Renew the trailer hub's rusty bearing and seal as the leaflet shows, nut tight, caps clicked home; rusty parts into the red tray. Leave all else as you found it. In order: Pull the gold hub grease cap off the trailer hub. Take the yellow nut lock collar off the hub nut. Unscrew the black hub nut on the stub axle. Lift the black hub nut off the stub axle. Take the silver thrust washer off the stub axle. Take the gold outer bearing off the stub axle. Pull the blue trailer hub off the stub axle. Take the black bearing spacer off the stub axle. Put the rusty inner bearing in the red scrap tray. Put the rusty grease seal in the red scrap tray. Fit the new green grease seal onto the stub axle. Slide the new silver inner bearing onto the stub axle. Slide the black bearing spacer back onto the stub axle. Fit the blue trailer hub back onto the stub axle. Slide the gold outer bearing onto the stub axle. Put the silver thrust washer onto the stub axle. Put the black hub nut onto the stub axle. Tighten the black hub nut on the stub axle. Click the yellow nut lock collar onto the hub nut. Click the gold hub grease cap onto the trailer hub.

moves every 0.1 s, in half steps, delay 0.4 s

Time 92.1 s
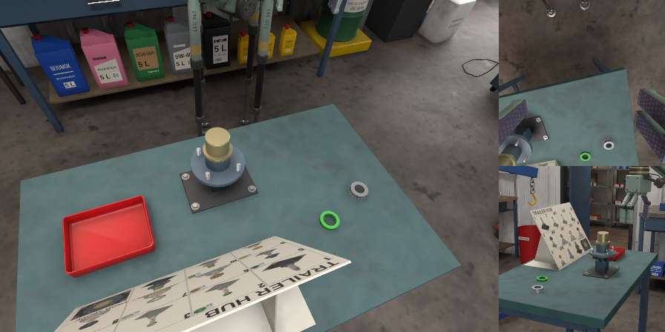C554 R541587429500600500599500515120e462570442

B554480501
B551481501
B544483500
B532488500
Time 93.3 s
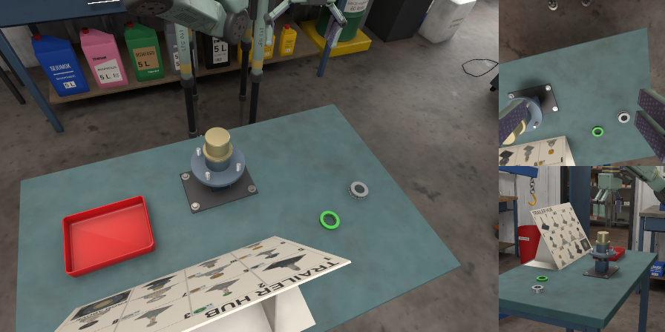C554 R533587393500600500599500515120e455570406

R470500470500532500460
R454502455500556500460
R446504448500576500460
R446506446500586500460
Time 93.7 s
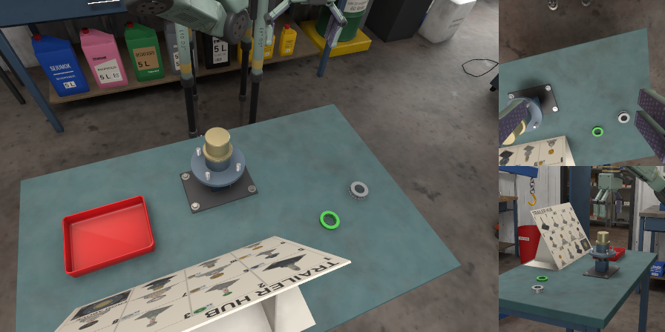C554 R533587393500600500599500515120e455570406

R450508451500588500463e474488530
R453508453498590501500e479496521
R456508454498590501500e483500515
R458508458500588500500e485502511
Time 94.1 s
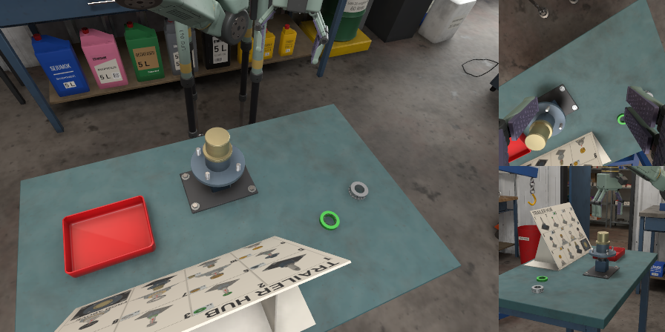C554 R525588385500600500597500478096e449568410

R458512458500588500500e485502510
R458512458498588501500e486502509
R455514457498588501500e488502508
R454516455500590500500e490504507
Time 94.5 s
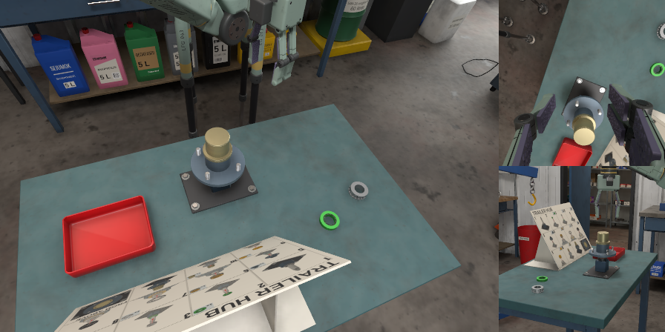C554 R515589375500600500564500423060e444567415

R452518454500590500500e490508502
R451522453500584500500e487522491
R452528450498578501500e488520493
R464530462498558501500
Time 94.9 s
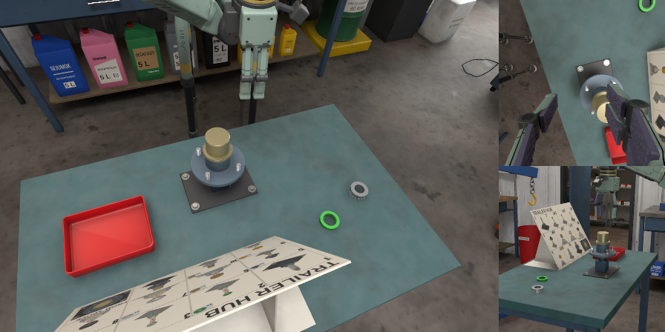C554 R506592366500600500506500400059e441567417

R476526478498536501500
R489516492498518501500
hold
hold
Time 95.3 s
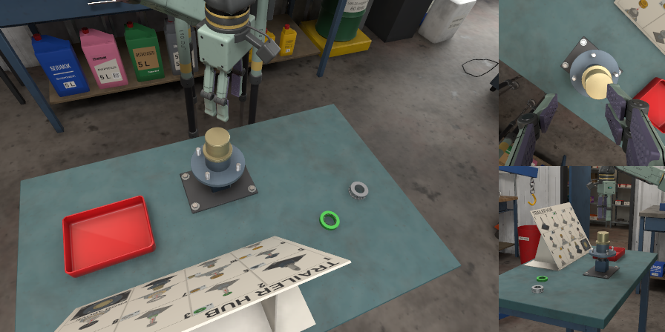C554 R496597355500600501447501415059e439571416

R500498500
R499504498
R499526494
R498554490
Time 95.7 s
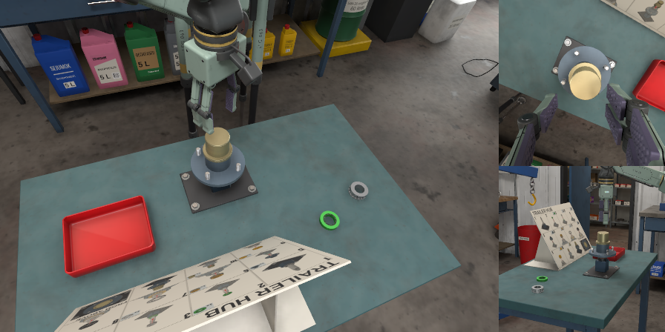C554 R493600353500600500433500426060e438571417

R498574492
R498580496
R499564498
R500542500
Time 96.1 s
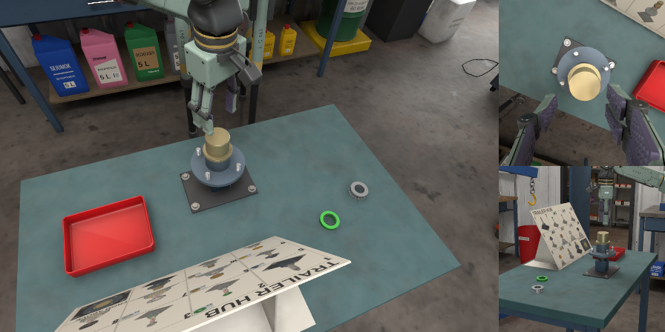C554 R493602352500600500433500426059e437572417

R500518500
hold
R500500500
hold
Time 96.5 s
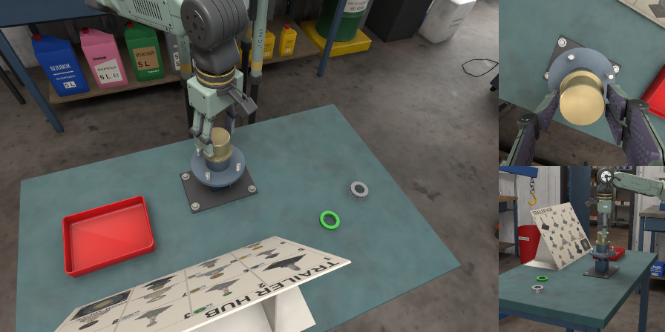C554 R492616351500600500433500426060e433578415

hold
R500504500
R500506500
R500508500
R500508500
R500510500
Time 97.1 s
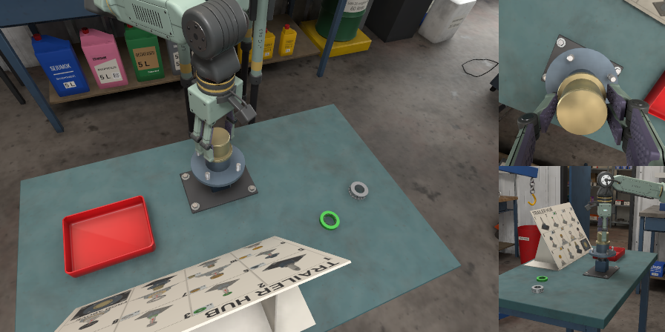C554 R492620351500600500433500426060e432579415

R500508500
R500500500
hold
hold
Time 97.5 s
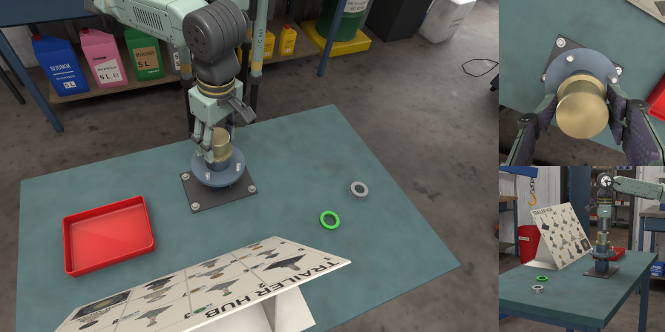C554 R492621351500600500433500426059e432580415

hold
hold
hold
R500498500
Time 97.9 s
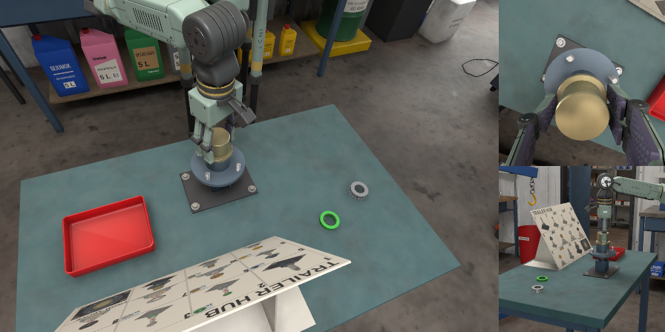C554 R492622351500600500433500426060e432580415

R500498500500500500479
hold
hold
hold
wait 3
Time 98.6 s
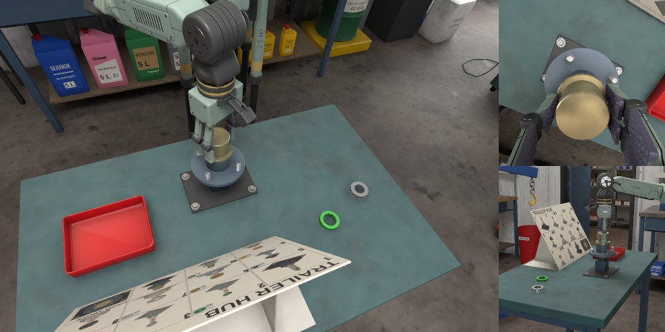C554 R492621351500600500433500426053e432580415

hold
hold
hold
R500492500
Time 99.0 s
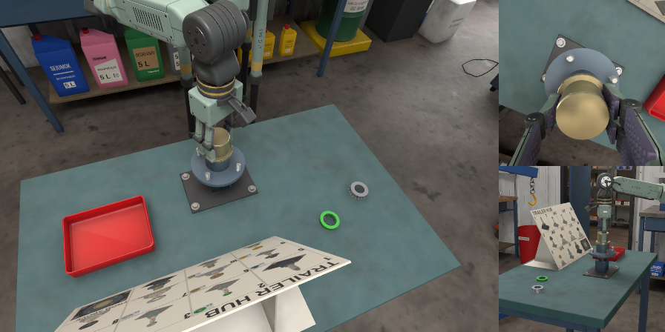C554 R492621351500600500433500426049e432580415

R500482500
R500460500
R501442502
R504440498
R508444489
R524458466500502500500
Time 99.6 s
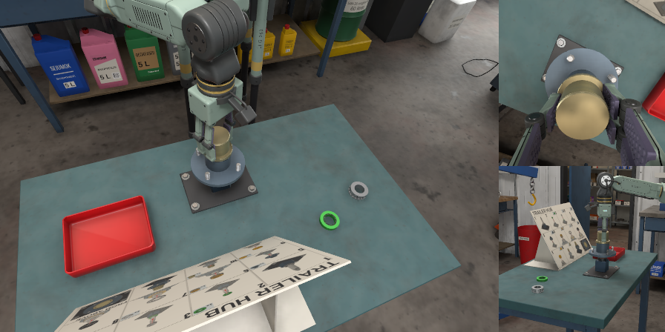C554 R492620351500600500433500426049e432580415

R541474443500506500500
R554504428501508502500
R557530424498508501500
R550560432497508499500
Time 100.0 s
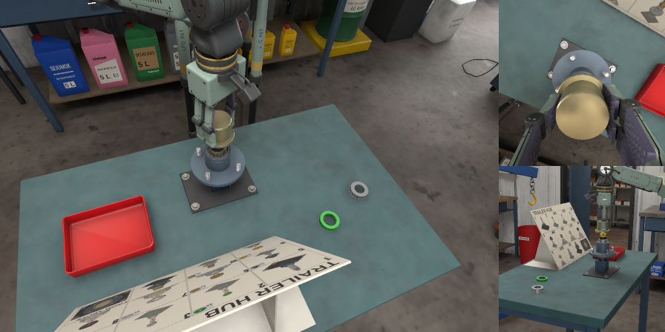C554 R493608350500600500433500426049e436575415

R540584445497510499500
R529602459498510501500
R519608471498510501500
R512610483499510498500
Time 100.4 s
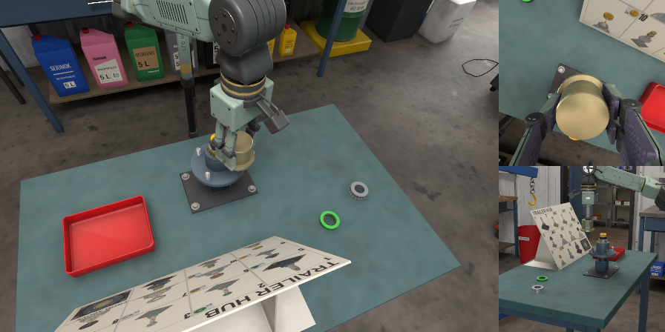C554 R505609335500600501429500430049e451575404

R508614489499508498500
R504604494499506498500
R503590496498506501500
R500564500
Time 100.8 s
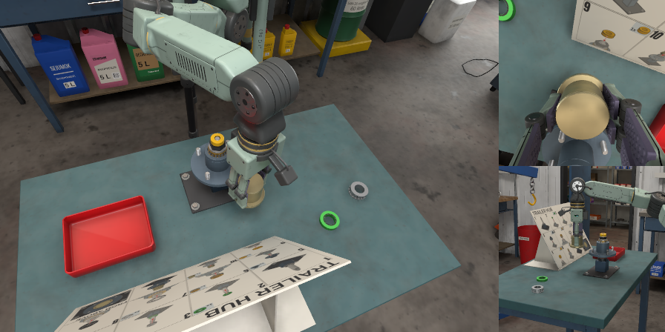C554 R510630327499600500424500435049e455584397

R500538500
R498522501
R500514500502500499512
hold
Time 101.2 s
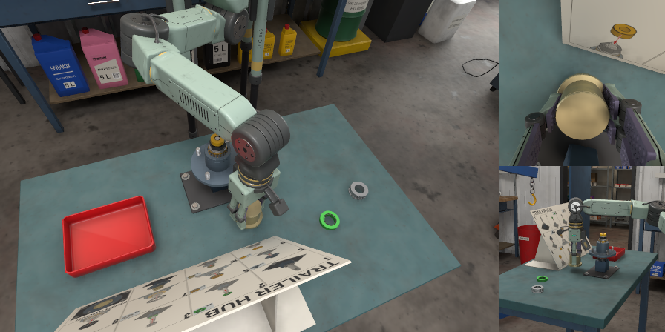C554 R511650326500600500421500438049e452593394

hold
hold
R500500500
hold
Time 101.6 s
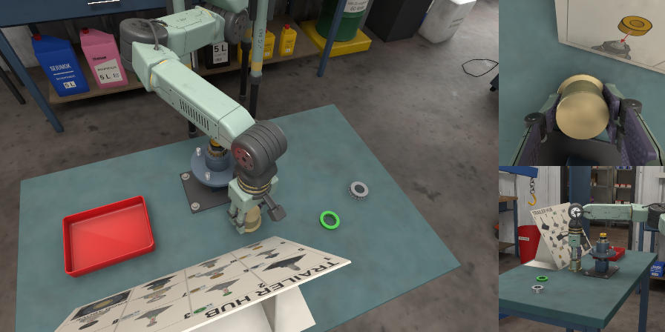C554 R511655326500600500421500439052e451596394

hold
R500482500
R500458500500500500480
R500430500498504501500
R498412501498512501500
R494398501500530500500
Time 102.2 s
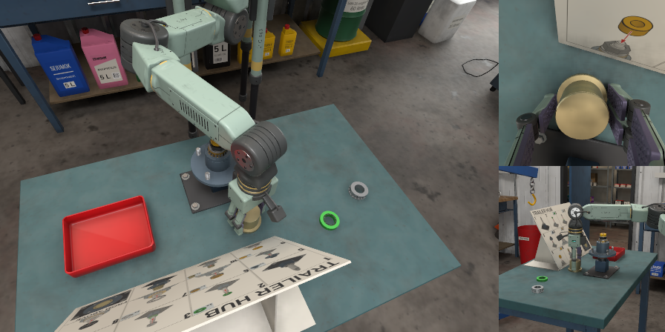C554 R511655326500600501421500439061e451596393

R486400502500548500500
R476402505500564500500
R465404510500574500500
R450414520502578499500e484468527
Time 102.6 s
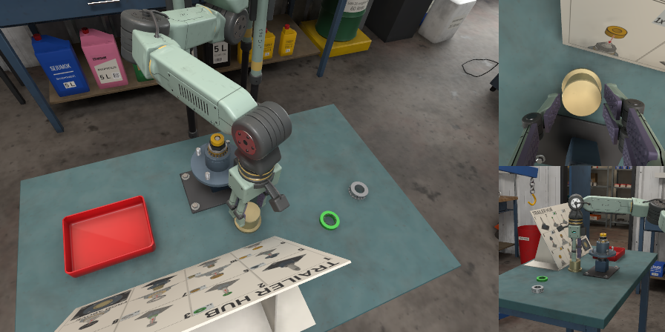C554 R511642326500600500419500442049e453590395

R441426530500578500500e467474533
R441446548500576500500e451480541
R450458566500572500500e442484550
R464476582502564499500e437496550
